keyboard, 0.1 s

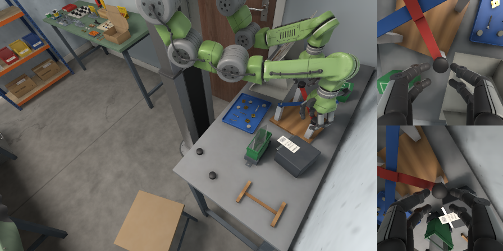R 368 678 484, 0 100 0, 24 0 -97, 38, tips 18 -27 147, 18 27 147, -18 26 146, -18 -27 147. L 413 678 717, 0 100 0, -87 0 50, 38, tips 19 27 147, 18 -27 147, -18 -26 146, -18 26 147. Base. Camera 817, -14 78 61, 98 18 0

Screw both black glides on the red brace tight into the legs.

R> x1
